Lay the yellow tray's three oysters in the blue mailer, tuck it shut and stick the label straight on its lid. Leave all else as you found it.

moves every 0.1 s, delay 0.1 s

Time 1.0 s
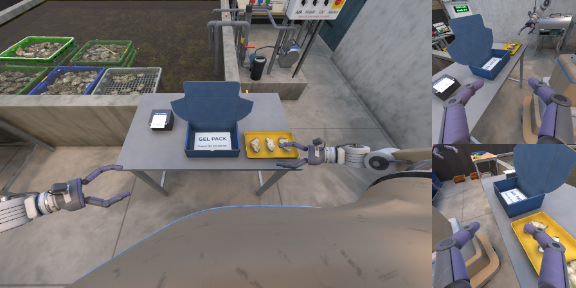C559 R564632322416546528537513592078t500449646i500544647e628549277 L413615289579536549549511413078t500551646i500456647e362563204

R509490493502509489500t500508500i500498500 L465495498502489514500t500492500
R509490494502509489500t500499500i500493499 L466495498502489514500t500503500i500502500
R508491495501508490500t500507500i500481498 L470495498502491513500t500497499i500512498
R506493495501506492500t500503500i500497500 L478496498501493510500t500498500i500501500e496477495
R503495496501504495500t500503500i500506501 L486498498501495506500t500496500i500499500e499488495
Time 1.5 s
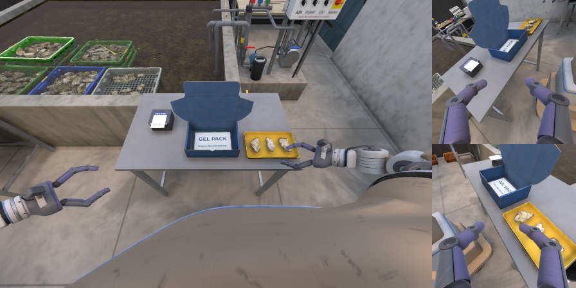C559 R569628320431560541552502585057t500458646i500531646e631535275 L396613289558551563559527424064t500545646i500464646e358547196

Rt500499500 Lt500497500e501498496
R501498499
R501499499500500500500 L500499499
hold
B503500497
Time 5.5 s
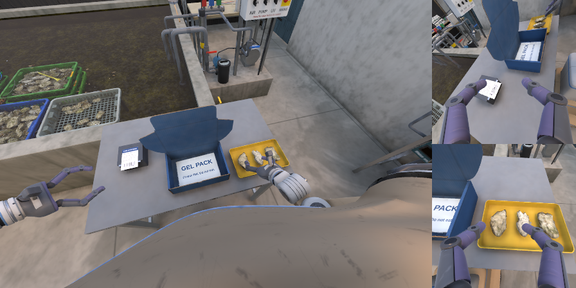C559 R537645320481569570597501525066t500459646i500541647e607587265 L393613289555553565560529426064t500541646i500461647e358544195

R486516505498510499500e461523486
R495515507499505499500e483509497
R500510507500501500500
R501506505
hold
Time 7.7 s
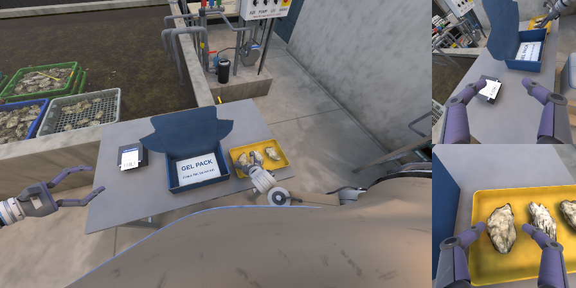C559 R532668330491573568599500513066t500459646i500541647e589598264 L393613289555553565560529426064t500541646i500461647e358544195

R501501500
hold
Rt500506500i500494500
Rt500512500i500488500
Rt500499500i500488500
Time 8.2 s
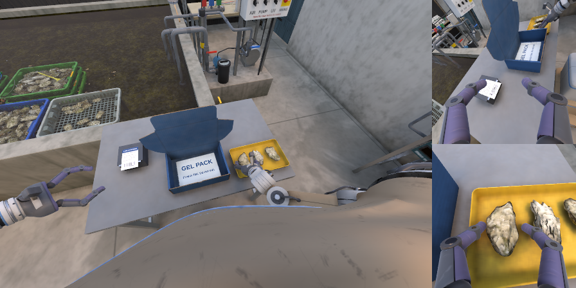C559 R532670330491573567599500513061t500461646i500538647e589598264 L393613289555553565560529426064t500541646i500461647e358544195

Rt500495500i500488500
Rt500504499i500497499
Rt500513498i500496498
Rt500515498i500495498
Ri500491498
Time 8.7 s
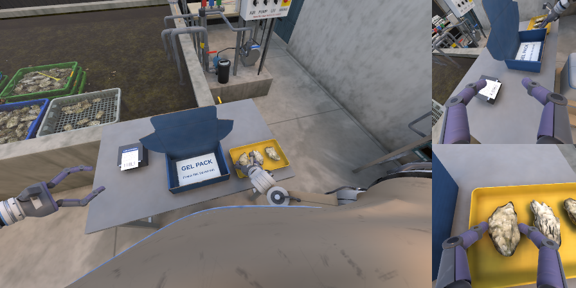C559 R532670330491573567599500513052t500465646i500533647e589598264 L393613289555553565560529426064t500541646i500461647e358544195

Rt500508499i500487498
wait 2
R501487500e504498505
R500474500e509496506
R497462499500498500500e511494506
R494455498500495500500e509494507
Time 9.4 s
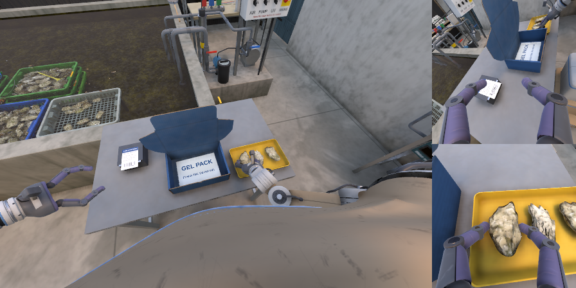C559 R532665330491573567599500513051t500466646i500534647e590597265 L393613289555553565560529426064t500541646i500461647e358544195

R486455496500492500500e505496509
R479461495500490500500e497499509
R468475492500487500500e489503508
R458488490501485500500e484505507
R452496489501483501500e481506507
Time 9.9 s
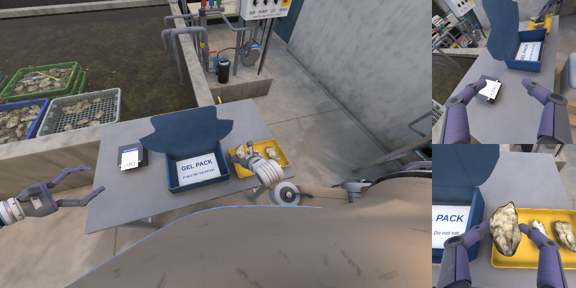C559 R522646328481574565596500528051t500466646i500534647e592596269 L393613289555553565560529426064t500541646i500461647e358544195

R449497488501483501500e481505507
R450498487501483501500e481505507
R450498487501482501500
R450499487500482501500
R449499488500482501500
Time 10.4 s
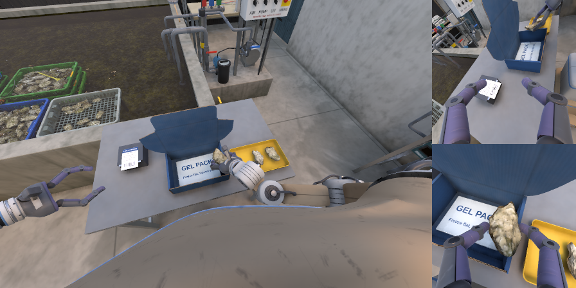C559 R496645323462572558583499555051t500466646i500534647e581599272 L394613289555553565560529426064t500541646i500461647e358544195

R449498488500482501500e475503507
R450498488500482502500e473502508
R452499488500483502500e471501506
R454501488500484501500e468500505
R461509490499486499500e468499505
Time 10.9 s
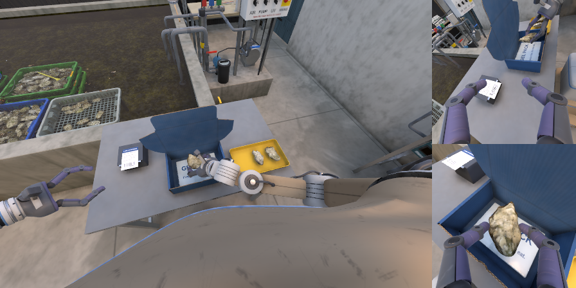C559 R469645317446571544563500578051t500466646i500534647e568600275 L394613289555553565560529426064t500541646i500461647e358544195

R472519493497490497500
R485530496496495495500
R493537498495498494500
R499535499496499495500
R501528499498500497500
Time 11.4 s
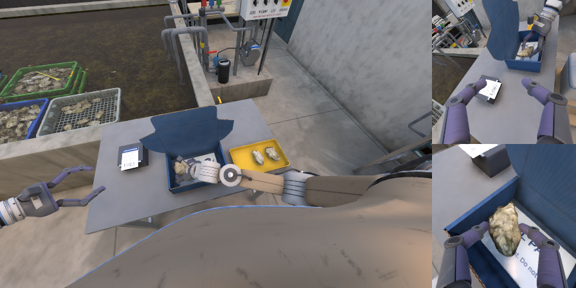C559 R456657313445577533550500586051t500466646i500534647e553600276 L394613289555553565560529426064t500541646i500461647e359544195

R502519500
R502512500t500507499i500491498
Rt500502500i500497500
Rt500499500i500501500
Rt500497500i500503500
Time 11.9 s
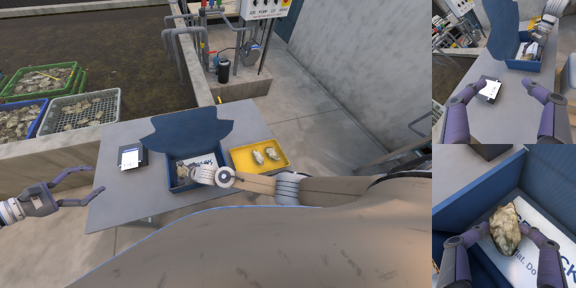C559 R456667314447579531550500586052t500465646i500534647e549599276 L394613289555553565560529426064t500541646i500461647e359544195

R501499499t500496500i500504500
hold
hold
hold
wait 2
R503484499e505499505
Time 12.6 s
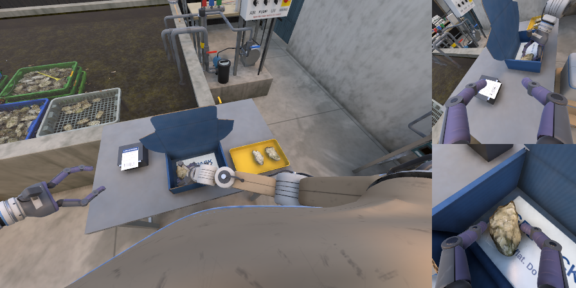C559 R456667313447579531550500586061t500461646i500538647e549599276 L394613289555553565560529426064t500541646i500461647e359544195

R504469498t500497500i500503500e512500505
R508457499502500504500e521502503
R513455500505501508500t500498500e529504500
R526464502505504508500e536503498
R539478503504507506500
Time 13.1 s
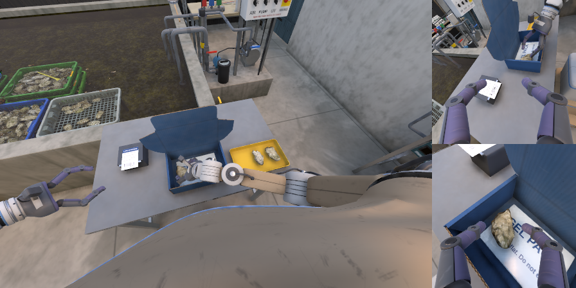C559 R458652313443575534551500586066t500458646i500541647e558600277 L394613289555553565560529426064t500541646i500461647e359544195

R548490505502510503500
R553497506501512501500
R554500506501513500500e539495491
R556501506501513500500e539493491
R555501506501513500500e537491490
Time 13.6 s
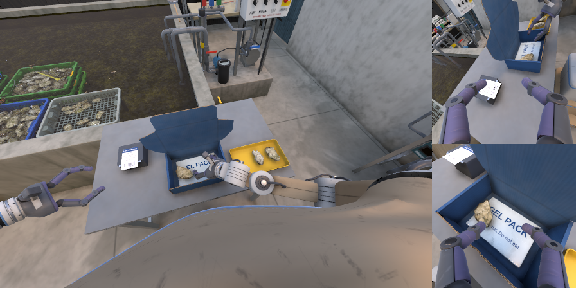C559 R481646316446571546565500576066t500458646i500541647e579599272 L394613289555553565560529426064t500541646i500461647e358544195

R555500507500513500500
R555500507500513500500
R555500506501513500500
R554500506501512500500
R555500506501513500500e530482492
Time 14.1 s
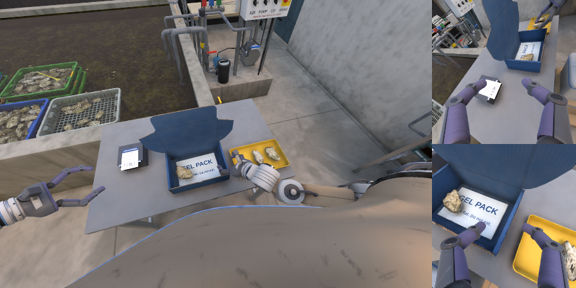C559 R509646320457570557580500560066t500458646i500541647e597594266 L393613289555553565560529426064t500541646i500461647e358544195

R554500507501513500500e528481494
R555500507501513500500
R555500507501513500500
R554500507501512500500
R549502507500511500500
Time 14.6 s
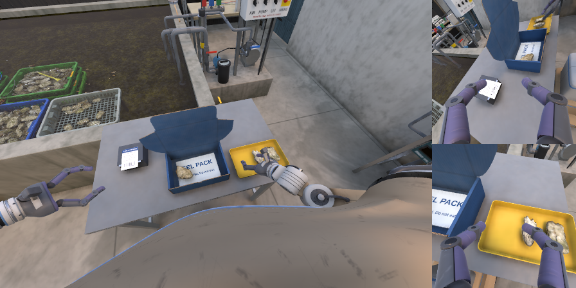C559 R538647324471570565591500541066t500458646i500541647e612583263 L393613289555553565560529426064t500541646i500461647e358544195

R542505508500510500500
R527509509499507500500
R510512509499503499500
R501510507499501499500
R499506503
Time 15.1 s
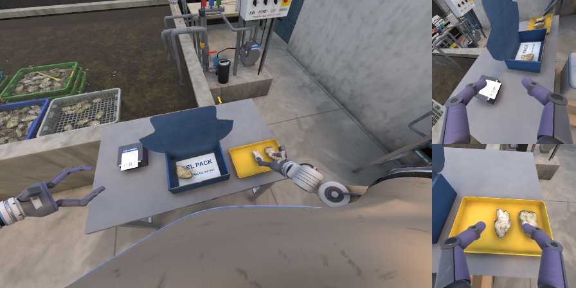C559 R555651328480570568596500528066t500458646i500541647e617577263 L393613289555553565560529426064t500541646i500461647e358544195

R500502501
R500500499
R500499499
hold
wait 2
R499508504499499500500t500501500i500499500e497503506
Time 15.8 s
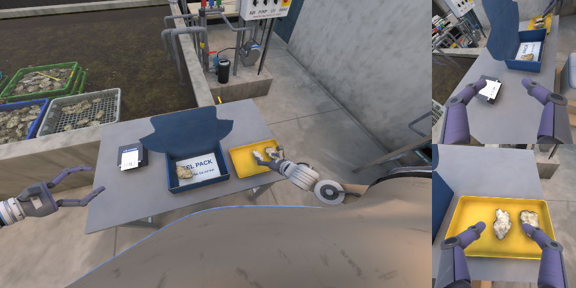C559 R554653330481571568596500527066t500458646i500541647e616578264 L393613289555553565560529426064t500541646i500461647e358544195

R498517508e493507509
R497524512498499499500
R497527513497499499500
R497525510498499500500
R499521506
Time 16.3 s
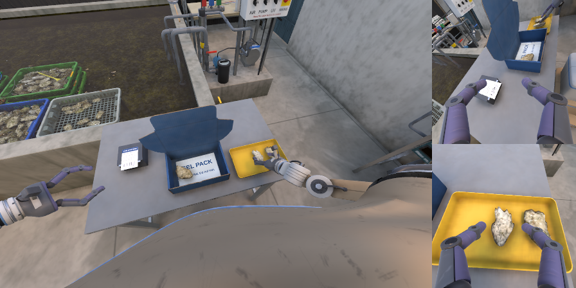C559 R553662334480573566596500529065t500459646i500540647e612582267 L393613289555553565560529426064t500541646i500461647e358544195

R500516503
R500510502
R500505501
hold
hold
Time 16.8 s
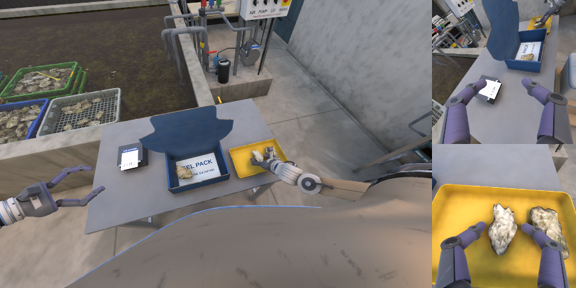C559 R552670336480573565596500529064t500459646i500540647e608586268 L393613289555553565560529426064t500541646i500461647e358544195

Rt500506500i500494500
Rt500512500i500488500
Rt500512500i500488500
Rt500508500i500488500
Rt500502499i500495499
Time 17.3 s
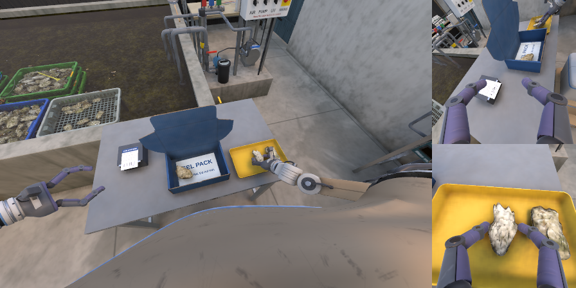C559 R552670336480573565596500529049t500468647i500533647e608586268 L393613289555553565560529426064t500541646i500461647e358544195

Rt500505498i500490497
Rt500507498i500488496
Rt500510498i500487497
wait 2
R501486499i500487497
R498474499500499500500
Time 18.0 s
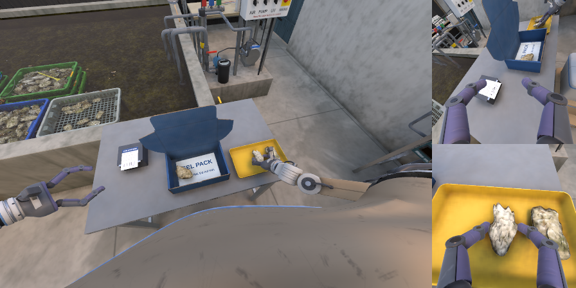C559 R552669336480573565596500529047t500468646i500532647e608586268 L393613289555553565560529426064t500541646i500461647e358544195

R486465499500493499500
R471465498499488499500
R460465497499484499500e503491518
R454466496499481499500e498493522
R452471496499480500500e493497522
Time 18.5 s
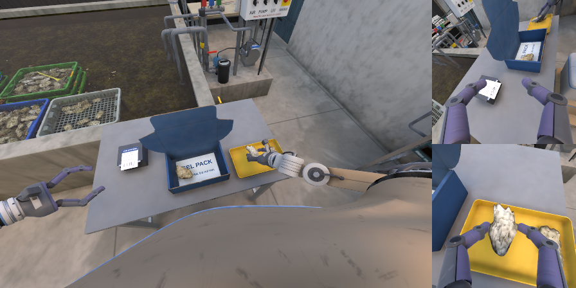C559 R539653335470574560589499546047t500468646i500532647e612581272 L393613289555553565560529426064t500541646i500461647e358544195

R450477496499480501500e486503522
R447485496500480501500e479508522
R445493495500479501500e473512522
R443497495500479502500e468513522
R443499495500479502500e465511522
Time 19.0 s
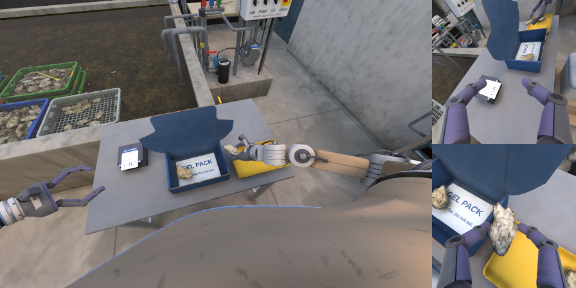C559 R511645333451574545567499574047t500468646i500532647e603583282 L393613289555553565560529426064t500541646i500461647e358544195

R445498496501480502500e462508522
R444498495501480502500e459506523
R444498496500480502500e456504524
R445499496500480502500e453501523
R453505496500483501500e455498519
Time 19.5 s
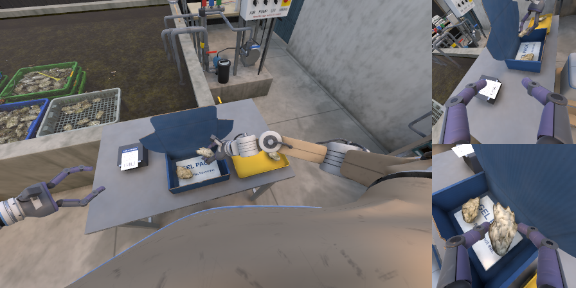C559 R482645331436572526537500593047t500468646i500532647e583588294 L393613288555553565560529426064t500541646i500461647e358544195

R461513496499486498500
R476526498498492495500
R489536500498497493500
R498537500499499493500
R501531499500500495500
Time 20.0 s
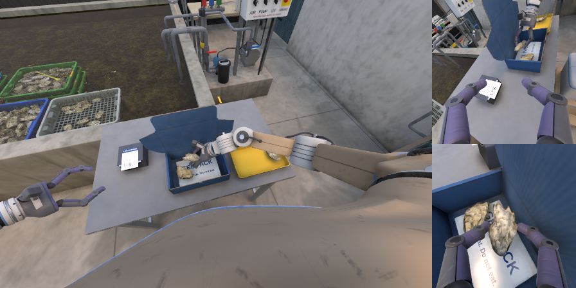C559 R467658330437577513521500598047t500468646i500532647e562588299 L394613288555553565560529426064t500541646i500461647e359544194

R502522499
R502514499t500507499i500490498
R501506500t500502500i500497500
Rt500499500i500501500
Rt500497500i500503500
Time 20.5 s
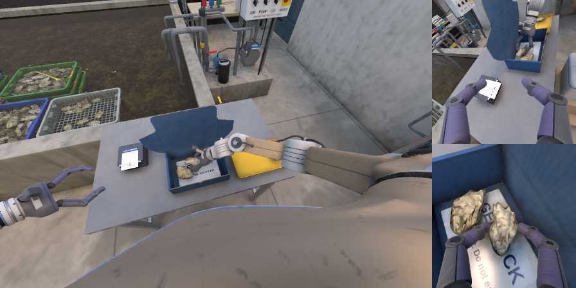C559 R467667330440579513521500598048t500467646i500532647e556589298 L394613288555553565560529426064t500541646i500461647e358544194

R502498499t500495500i500504500
hold
Rt500498500
hold
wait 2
R502484499
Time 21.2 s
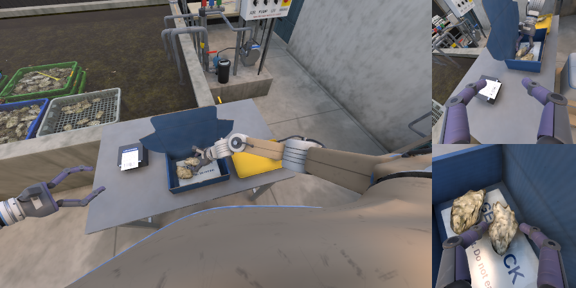C559 R467667330440579513521500598057t500463646i500536647e556589297 L394613288555553565560529426064t500541646i500461647e358544195

R504469499500500501500t500496500i500505500e516495509
R508458499501500505500e528495508
R514455499502501509500i500504499e536496503
R526464499502503509500e543499495
R539478500501506507500e547500489
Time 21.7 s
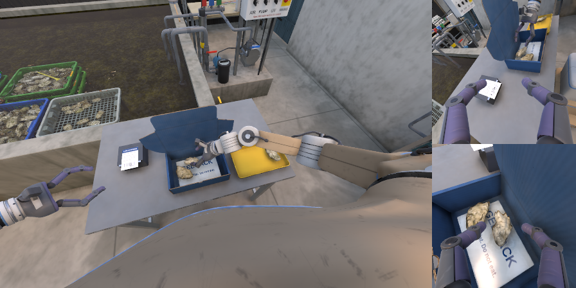C559 R471650330434574516522499597065t500459646i500541647e567587299 L394613288555553565560529426064t500541646i500461647e358544194

R549491500500509504500e548499484
R553497500500511502500e547496482
R556500500500511501500
R556500500500511500500
R557500500500511500500
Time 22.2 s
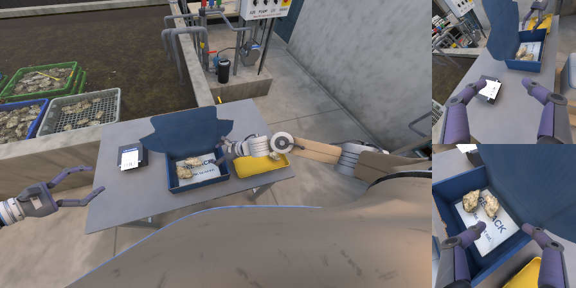C559 R496646330435571527538500592066t500459646i500541646e591586292 L394613288555553565560529426064t500541646i500461647e358544195

R556500500501511500500
R555500500501511501500
R555500500500511501500
R555500500500512501500e531475484
R555500500501512500500
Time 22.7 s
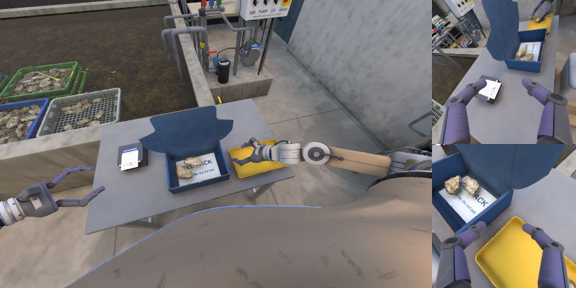C559 R525646331441570540556500583066t500459646i500541646e612577280 L393613288555553565560529426064t500541646i500461647e358544195

R554500500501511500500
R555500500500511500500
R554499500500511500500
R555500500501511500500
R555500500501511500500
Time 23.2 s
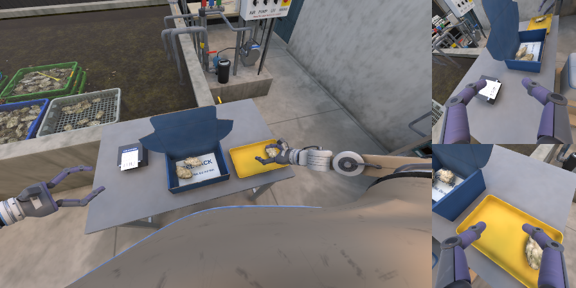C559 R553647332450570551571500570066t500459646i500541646e624563274 L393613289555553565560529426064t500541646i500461647e358544195

R553500501501511500500
R549502502500511500500
R541505503500510500500
R525509505
R508512506499503499500
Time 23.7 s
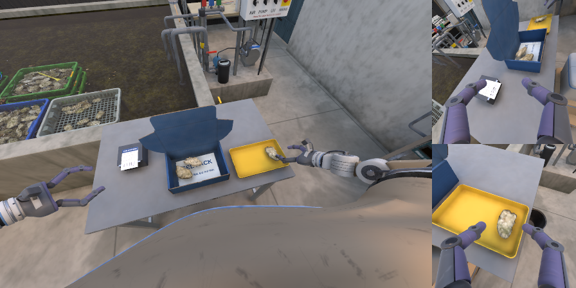C559 R577648333460570559583500556066t500459646i500541646e629553271 L393613289555553565560529426064t500541646i500461647e358544195

R498510505
R497506503
hold
hold
hold
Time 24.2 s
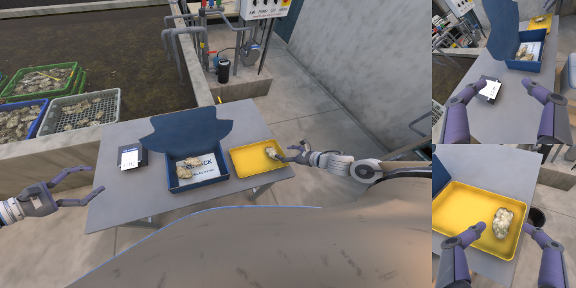C559 R577652336461571559583500555066t500459646i500541646e628557271 L393613289555553565560529426064t500541646i500461647e358544195

hold
hold
R500499499
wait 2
R496507503499504500500
R491517507499508499500
R488524511498512499500
R488527513498513499500e480535501
R492525510499509499500e481529503
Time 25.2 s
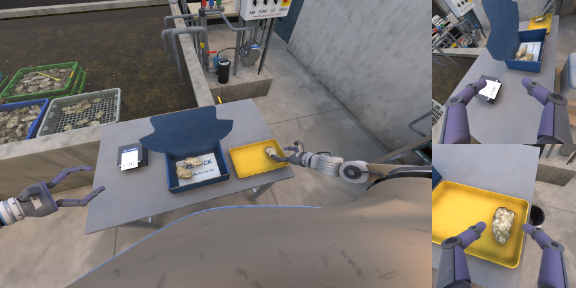C559 R574659338467572561588500547066t500459646i500541646e624565270 L393613289555553565560529426064t500541646i500461647e358544195

R495522507500505499500
R498516504
R499511501
R500506500
hold
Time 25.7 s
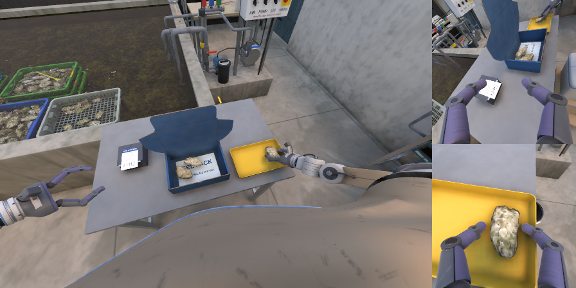C559 R572669342474573563592500539065t500459646i500540646e617576271 L393613289555553565560529426064t500541646i500461647e358544195

hold
Rt500506500i500494501
Rt500512500i500488501
Rt500512500
Rt500512500i500502500
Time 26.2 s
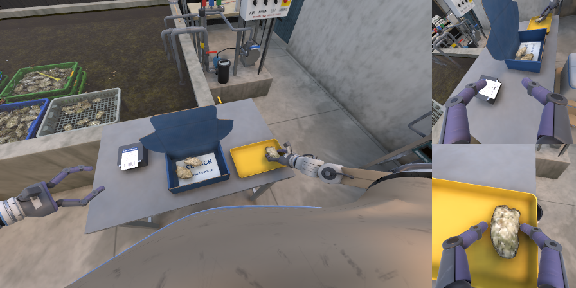C558 R572669343475573563592499538054t500465646i500535647e616577271 L393613289555553565560529426064t500541646i500461647e358544195

R501499499t500502499i500495499
Rt500504498i500488497
Rt500503498i500483497
Rt500507498
Rt500509498i500487498
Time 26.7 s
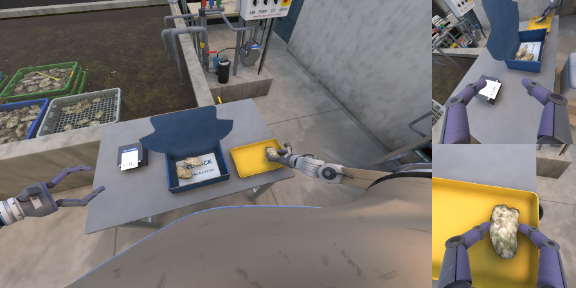C559 R572670342474573563592500539049t500467646i500533646e616577271 L393613289555553565560529426064t500541646i500461647e358544195

Ri500488498
hold
R500497499
R500487499
R498475499500498500500
R489471497500493500500
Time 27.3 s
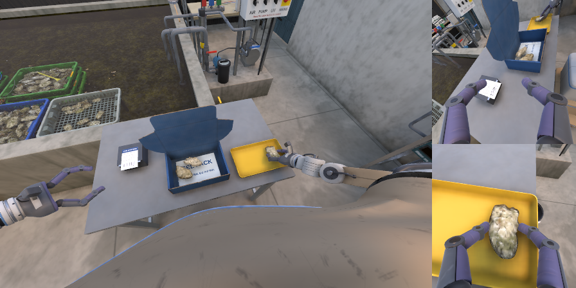C559 R571667342474573563592500539049t500467646i500533647e617575270 L393613289555553565560529426064t500541646i500461647e358544195

R477475493499488499500
R466478491499484499500
R462482490499481499500
R460483490500480500500
R460483490500480499500
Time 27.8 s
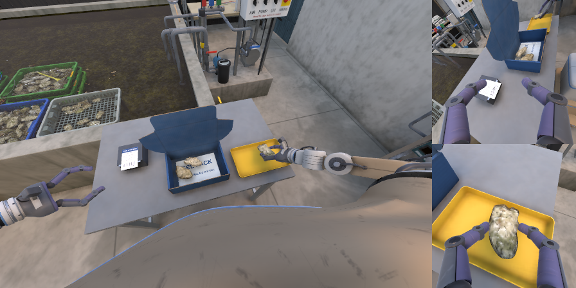C559 R556656338460574554580499561049t500467646i500533647e621569274 L393613289555553565560529426064t500541646i500461647e358544195

R459483490499480499500
R459483490499480499500
R460483490499480500500e490502519
R460484490499480500500e487503521
R459487490499480500500
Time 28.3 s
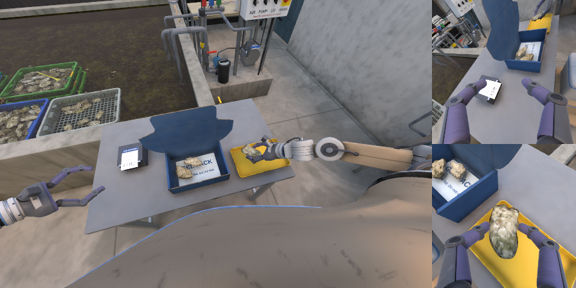C559 R535648333446576536554498584049t500467646i500533647e618569281 L393613289555553565560529426064t500541646i500461647e358544195

R458491489499480501500
R458495489499480502500
R457497489500480503500
R457498489500481503500
R457498488500481503500
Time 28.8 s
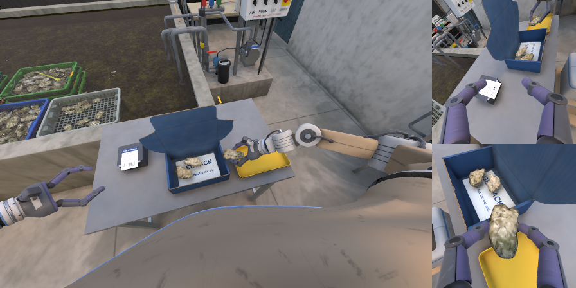C559 R513645327435574515521499598049t500467646i500533647e607575290 L393613288555553565560529426064t500541646i500461647e358544195

R456498488500480503500
R457499489500480502500
R464506491500484500500
R472515493500488498500
R483528496500493495500
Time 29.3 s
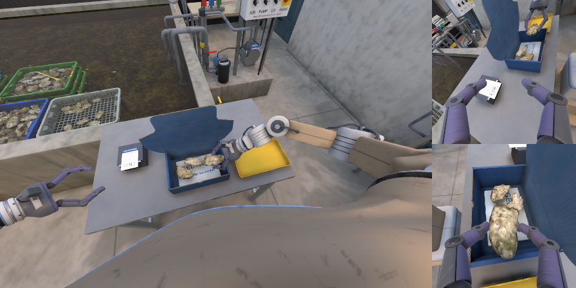C559 R492647322431572493489500599049t500467646i500533647e588580301 L393613288555553565560529426064t500541646i500461647e358544194

R491537498501497493500e468505507
R498536500502499493500e475505503
R501529500501500495500
R501522500
R501513499t500506499i500490498
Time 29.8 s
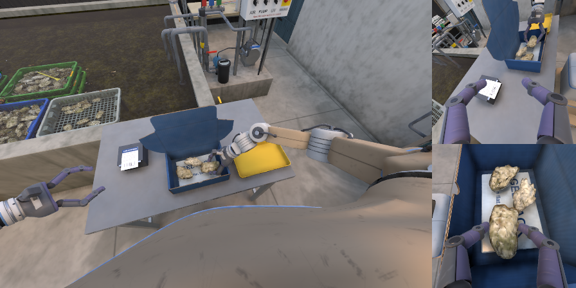C559 R488664321439579490484501599049t500467646i500533647e574583303 L394613288555553565560529426064t500541646i500461647e358544194

R501506499t500502500i500497500
Rt500499500i500501500
Rt500497500i500503500
Rt500496500i500504500
hold
